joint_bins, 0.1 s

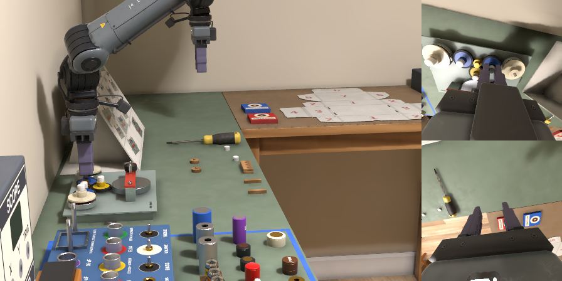R joints 38 57 -106 123 -43 -53 -44, 144 -229 182, 0 0 -100, 1 -100 0, 46. L joints 22 30 -36 52 -51 -41 69, 434 344 65, 0 0 -100, 1 -100 0, 14. Torso joints 718. Base. Camera 267 1793 526, -7 -96 -27, -100 8 -2

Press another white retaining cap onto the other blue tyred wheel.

128 128 128 128 128 128 128 124 129 127 127 125 130 129 126 0 128 128 128 128
